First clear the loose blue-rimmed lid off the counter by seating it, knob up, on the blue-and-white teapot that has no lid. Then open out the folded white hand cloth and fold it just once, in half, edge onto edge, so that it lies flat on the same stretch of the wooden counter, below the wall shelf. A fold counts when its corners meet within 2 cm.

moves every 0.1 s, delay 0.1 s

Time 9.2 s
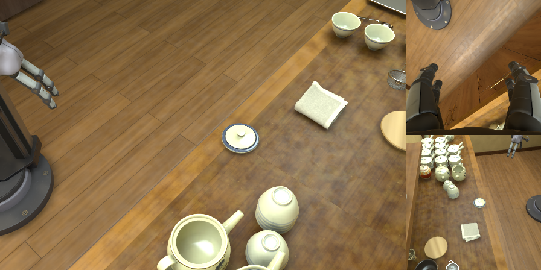C552 R404653388500600500600500509126t518426647i518574647m482574647r482426647e383592400

hold
R508500501t500506500i500494500m500494500r500506500
R520500502t500512500i500489500m500489500r500511500
R534500503t500511500i500489500m500489500r500511500
R544500504t500509499i500490499m500490499r500511499
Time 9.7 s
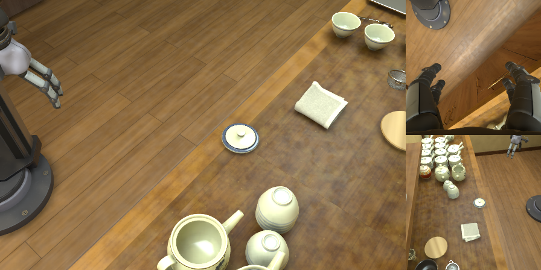C552 R412653388500600500600500509111t518437647i518564647m482564647r482436647e390592401

R550500504t500506500i500489500m500489500r500511500
R550500504t500505500i500489500m500489500r500511500
R551500505t500506500i500488500m500488500r500512500
R550500505t500507500i500489500m500489500r500511500
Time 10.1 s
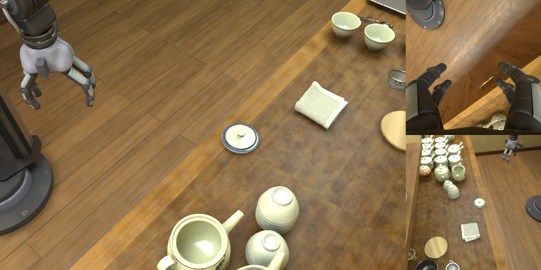C552 R434653391500600500600500509091t518444647i518551647m482551647r482449647e411592401

R549500504t500508500i500489500m500489500r500511500
R551500504t500508500i500488500m500488500r500512500
R550500505t500508500i500488500m500488500r500512500
R549500505t500509500i500488500m500488500r500512500
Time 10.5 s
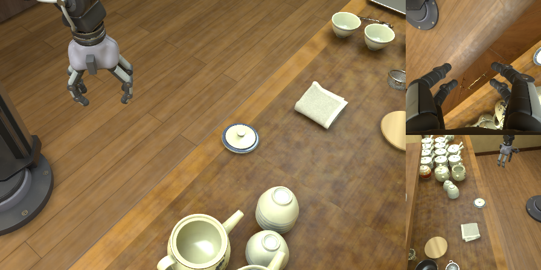C552 R455654393500600500600500509067t518454647i518537647m482537647r482463647e432592403

R549500505t500509500i500495500m500495500r500505500
R550500504t500511500i500495500m500495500r500504500
R550500504i500499500m500499500r500501500
R550500504t500507499i500486497m500486497r500514497
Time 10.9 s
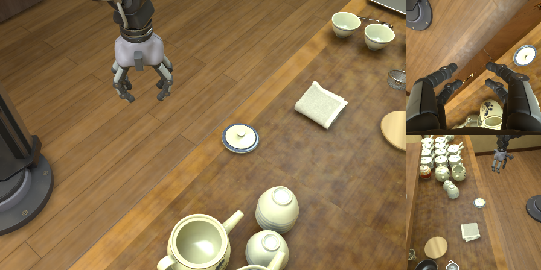C552 R476654395500600500600500509048t518466647i518530647m482530647r482469647e453592404

R551500505t500502500i500499500m500499500r500502500
R551500505t500504499i500495499m500495499r500505499
R549500504t500502500i500505501m500505501r500495501
R550500504
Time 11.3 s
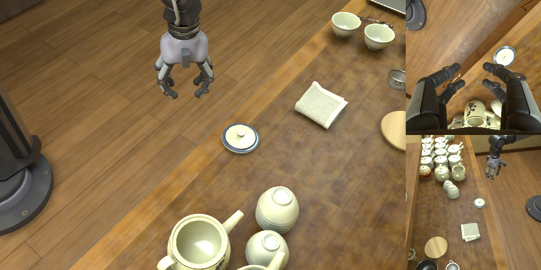C552 R498653398500600500600500509039t518470646i518525646m482525646r482475646e474592405

R550500505
R549500505
R544500504r500499500
R533500503
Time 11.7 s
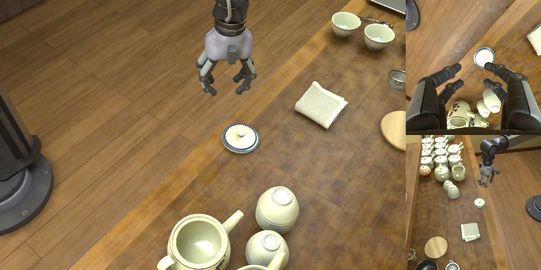C552 R519654400500600500600500509042t518471646i518528647m482528647r482472647e495592407

R519500502
R507500501
hold
hold
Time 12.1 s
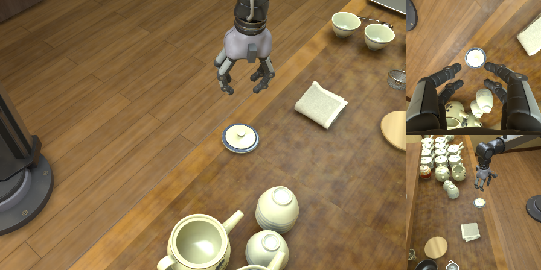C552 R524653401500600500600500509042t518471646i518528647m482528647r482471647e500592407

R504500501
R509500502
hold
hold
hold
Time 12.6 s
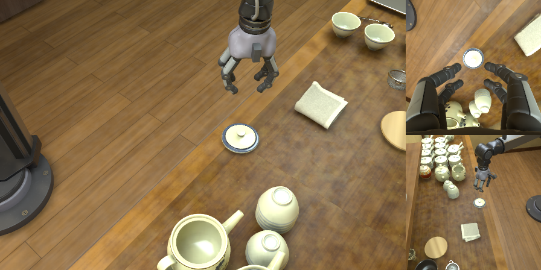C552 R526654401500600500600500509042t518471646i518528647m482528647r482471647e502592408

R500500500
hold
R500502500
R500506500e500506500
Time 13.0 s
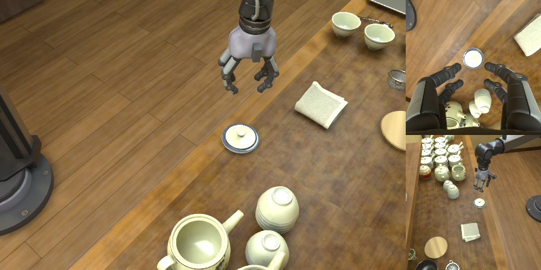C552 R526654401500600500600500509042t518471646i518528647m482528647r482471647e502592408

R500512500e500512500
R500519500e500518500
R500525500e500522500
R500529500e500523500
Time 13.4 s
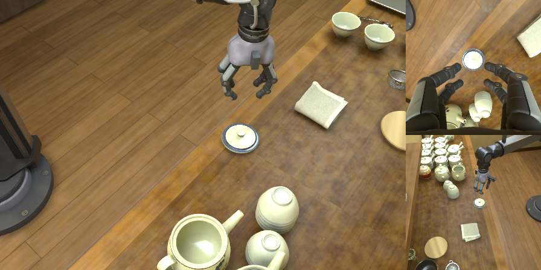C552 R526661401500600500600500509042t518471646i518528647m482528647r482471647e502599408

R500529500e500522500
R500529500e500522500
R500529500e500523500
R500529500e500522500
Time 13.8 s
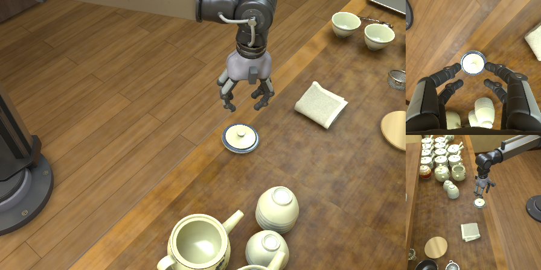C552 R526671401500600500600500509042t518471646i518528647m482528647r482471647e502609408

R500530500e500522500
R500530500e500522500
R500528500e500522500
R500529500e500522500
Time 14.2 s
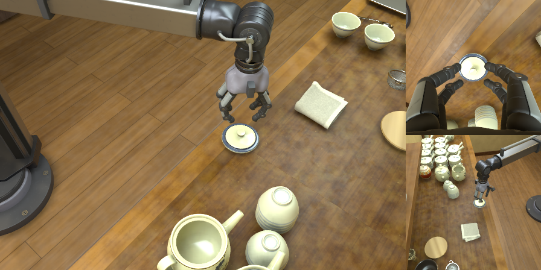C552 R526681401500600500600500509042t518471646i518528647m482528647r482471647e502619408

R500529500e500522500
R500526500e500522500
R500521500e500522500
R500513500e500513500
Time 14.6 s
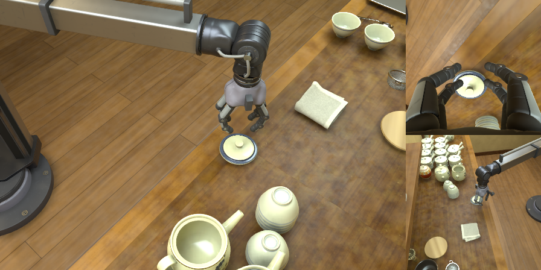C552 R526691401500600500600500509042t518471646i518528647m482528647r482471647e502629408

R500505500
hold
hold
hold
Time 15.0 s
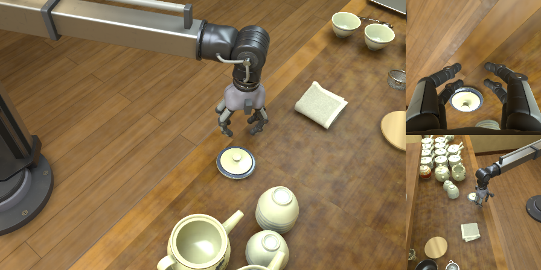C552 R526692401500600500600500509042t518471646i518528647m482528647r482471647e502630408

R499500494
R497500487
R495500480
R494500477
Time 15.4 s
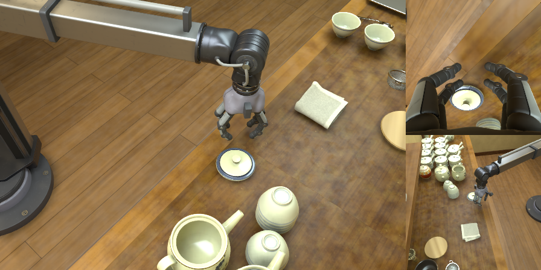C552 R525692396500600500600500509042t518471646i518528647m482528647r482471647e501630403

R494500476
R494500476
R496500481
R497500487
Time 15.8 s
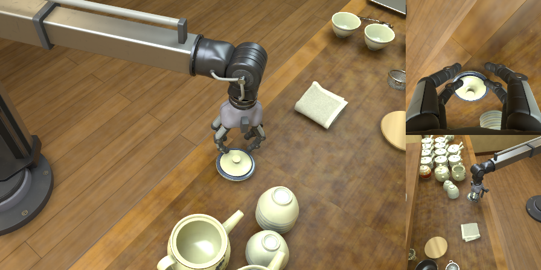C552 R523692387500600500600500509042t518471646i518528647m482528647r482471647e499630395

R498500492
hold
hold
hold
R499500494
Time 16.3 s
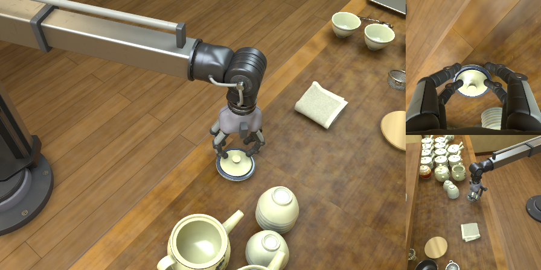C552 R522692385500600500600500509042t518471646i518528647m482528647r482471647e499630393

R499500489
R499500491
hold
hold
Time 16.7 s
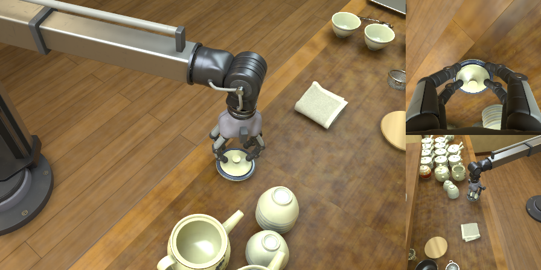C552 R522692382500600500600500509042t518471646i518528647m482528647r482471647e499630390

R500500499t500502500i500497500m500497500r500503500
R499500498t500504500i500495500m500495500r500505500
hold
Rt500504500i500495500m500495500r500505500
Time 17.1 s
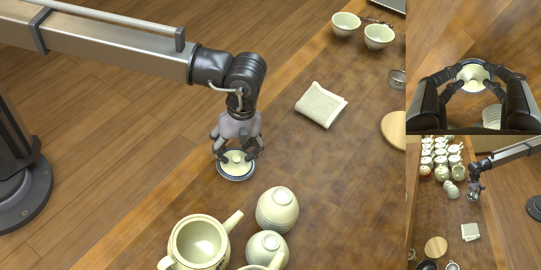C552 R522692381500600500600500509035t518474646i518525647m482525647r482475646e498630389

Rt500504500i500495500m500495500r500505500
Rt500504500i500495500m500495500r500505500
Rt500504500i500495500m500495500r500505500
Rt500504500i500495500m500495500r500505500
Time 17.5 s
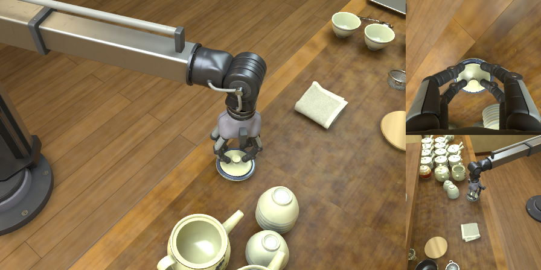C552 R522692381500600500600500509025t518479646i518519647m482519647r482481646e498630389

Rt500504500i500495500m500495500r500505500
Rt500504500i500495500m500495500r500505500
Rt500504501i500495500m500500499r500500499
Rt500504501i500495500m500500499r500500499
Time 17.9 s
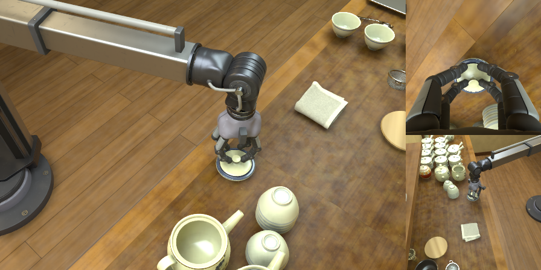C552 R522692381500600500600500509014t518484646i518514647m482517647r482483647e498630389

Rt500504500i500495500
Rt500506500i500495500
Rt500506500i500495500m500501500r500499500
Rt500505500i500495500
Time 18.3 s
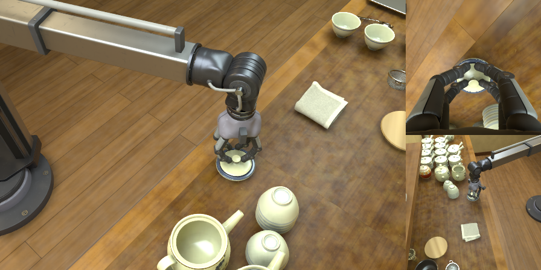C552 R522692381500600500600500509002t518490647i518508647m482518646r482482646e498630389

Rt500506500i500496500
Rt500503499i500496498m500495499r500505499
Rt500503499i500498499m500498500r500502500
R500496500t500503499m500496500r500504500e500496500
R500489500t500505498i500494498m500497499r500503499e500489500
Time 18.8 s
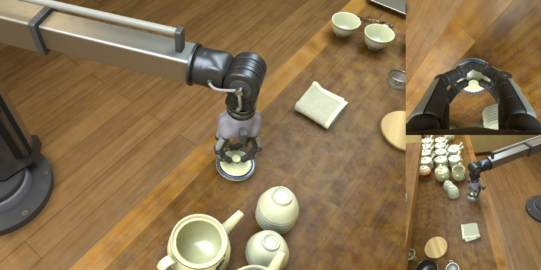C552 R522691381500600500600500509000t518493647i518506647m482517647r482483647e498630389

R500482500i500493497m500496498r500504498e500482500
R500476500m500496498r500504498e500479500
R500471500e500478500
R500471500e500478500
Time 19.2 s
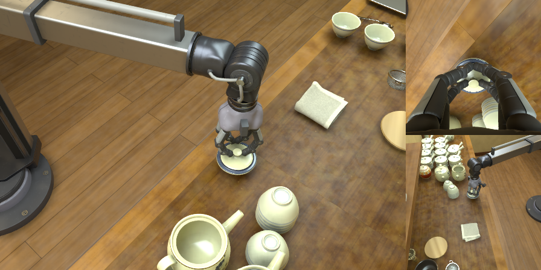C552 R522683381500600500600500509000t518494647i518506647m482517646r482483646e498621389

R500471500i500494498e500478500
R500471500e500478500
R500471500t500503498e500478500
R500471500e500478500
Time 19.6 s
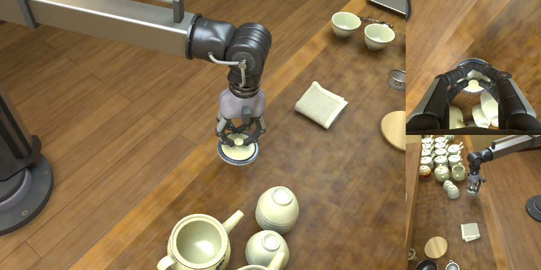C552 R522673381500600500600500509000t518494647i518506647m482517646r482483646e498611389

R500472500i500495497e500478500
R500471500e500477500
R500475500e500478500
R500481500e500481500
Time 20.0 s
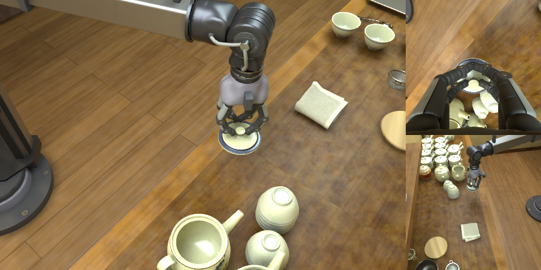C552 R522663381500600500600500509000t518494646i518506646m482517646r482483646e498601389

R500490500e500490500
hold
Rt500503499
hold
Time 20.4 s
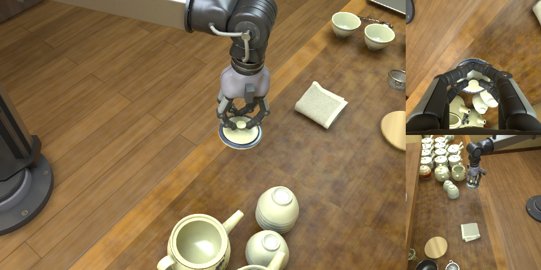C552 R522660381500600500600500509000t518494646i518506646m482517646r482483646e498599389

Ri500496498
R499500499
R496500492500499500500
R492500482500497500500t500502498
R487500469500494500500
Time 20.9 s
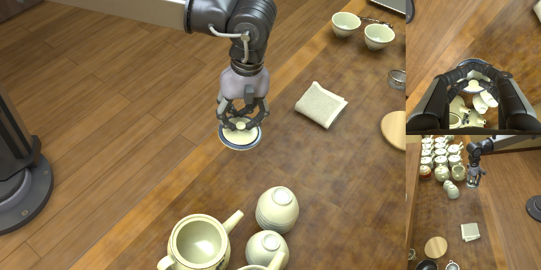C552 R521660379500600500600500510000t518494646i518506646m482517646r482483646e497599386

R483500459500493500500
R480500455500492500500
R479500454500492500500
R480500455500492500500
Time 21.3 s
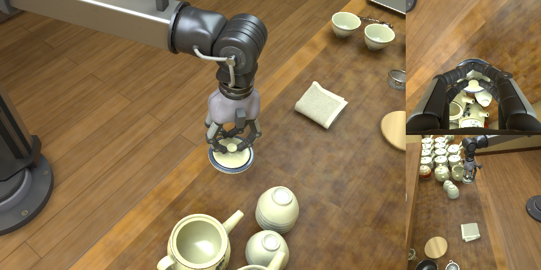C552 R514660362500600500598500520000t518493646i518506646m482517646r482483646e490599369

R481500454500492500500
R481500454499492500500
R481500454499492500500
R480500454500492500500
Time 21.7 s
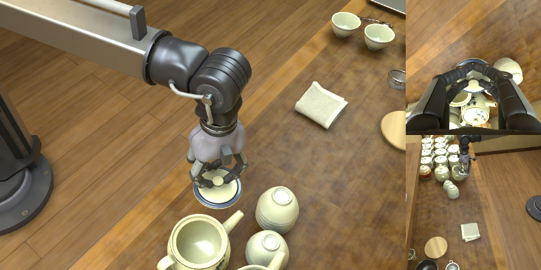C552 R506660342500600500595500532000t518493646i518506646m482517646r482483646e483599351

R481500456500493500500
R485500465500494500500
R489500475499496500500
R495500488
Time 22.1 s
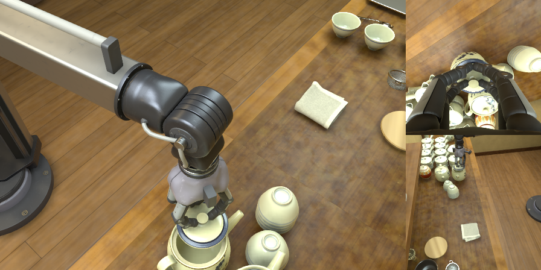C552 R499660325500600500591500541000t518493646i518506646m482517646r482483646e477599337

hold
hold
hold
hold
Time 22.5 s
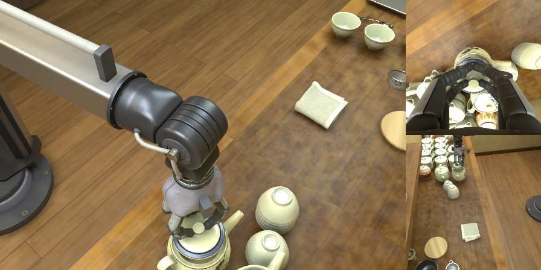C552 R498660323500600500591500542000t518493646i518506646m482517646r482483646e477599336

hold
R500500501
hold
hold
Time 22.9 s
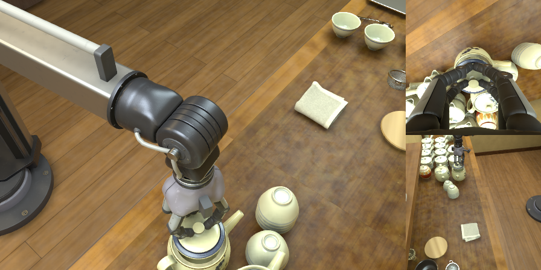C552 R498660323500600500591500542000t518493646i518506646m482517646r482483646e477599337

hold
hold
Ri500497499
hold
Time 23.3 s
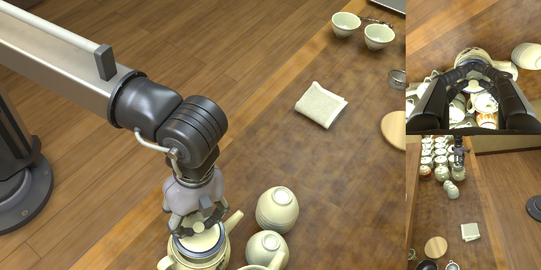C552 R498660323500600500591500542000t518493646i518506646m482517646r482483646e477599337

hold
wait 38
R500500498i500496498
R500500497
hold
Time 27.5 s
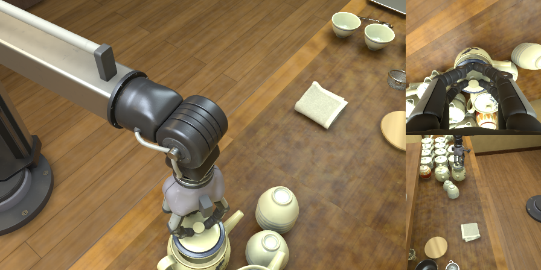C552 R498660323500600500591500542000t518493646i518506646m482517646r482483646e477599336

hold
hold
hold
hold
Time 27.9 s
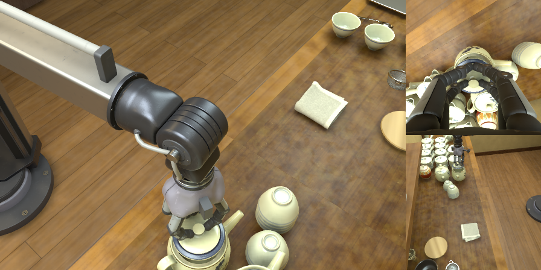C552 R498660322500600500591500542000t518493646i518506646m482517646r482483646e477599336

R499500499i500497499
hold
hold
hold
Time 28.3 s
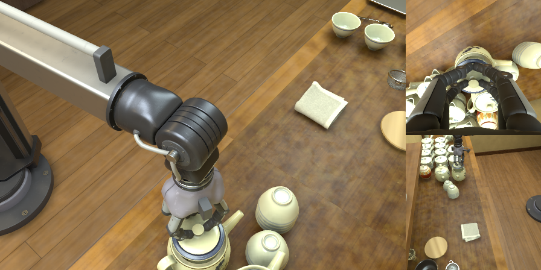C552 R498660322500600500591500542000t518493646i518506646m482517646r482483646e477599336

hold
hold
hold
R500503500e501503499
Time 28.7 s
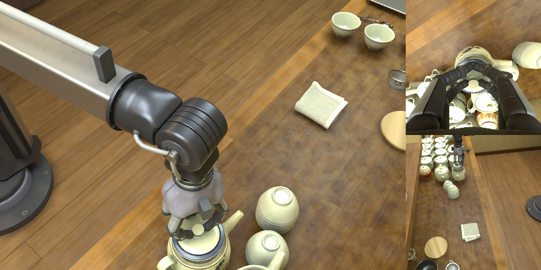C552 R498660322500600500591500542000t518493646i518506646m482517646r482483646e477599336

R500511500e501511499
R500518500e501518499
R500520500e501520499
R500516500e501516499
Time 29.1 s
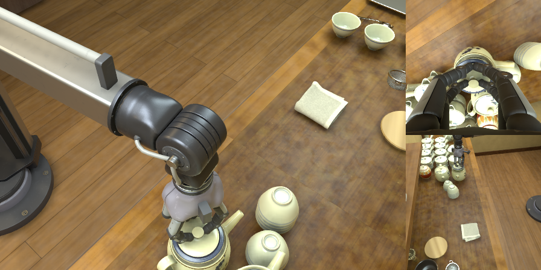C552 R498666322500600500591500542000t518493646i518506646m482517646r482483646e477605336

R500507500
hold
hold
hold
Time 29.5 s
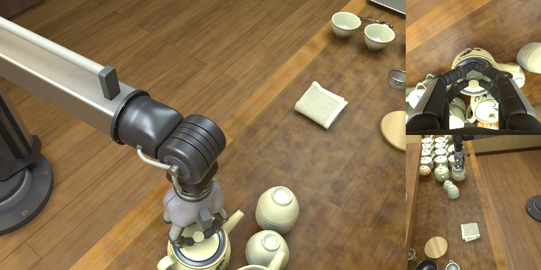C552 R498668322500600500591500542000t518493646i518506646m482517646r482484646e477607336

hold
hold
hold
hold
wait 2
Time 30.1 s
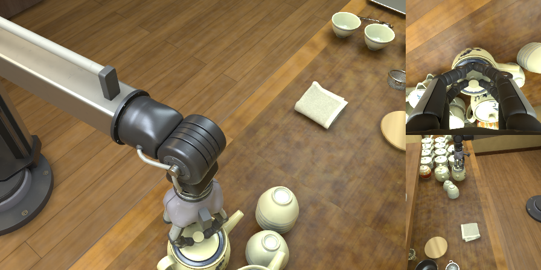C552 R498668322500600500591500542000t518493646i518506646m482517646r482484646e477607336

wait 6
Rt500501499i500498499m500497499r500502499
Rt500492501i500507501m500501500r500498500
Rt500483501i500518501m500507501r500493501
Rt500481501i500521501m500509501r500491501
hold
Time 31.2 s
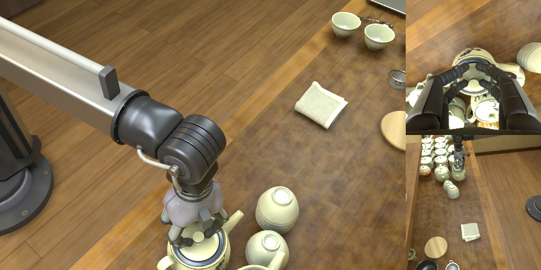C552 R498668322500600500591500542025t518478647i518519647m482522647r482478646e477607336

Ri500508500
Rt500499500
hold
hold
Ri500499500
Rt500501500
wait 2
R500499500
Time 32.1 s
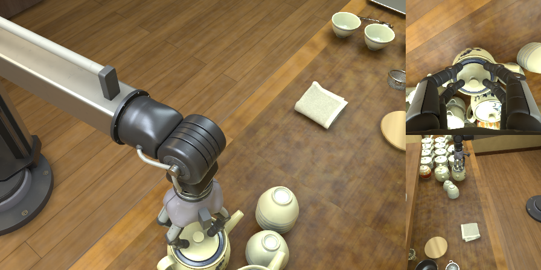C552 R498668322500600500591500542037t518474647i518526647m482526647r482474647e477607336

R500493500e501493499
R500486500e501486499
R500484500e501484499
R500490500e501490499
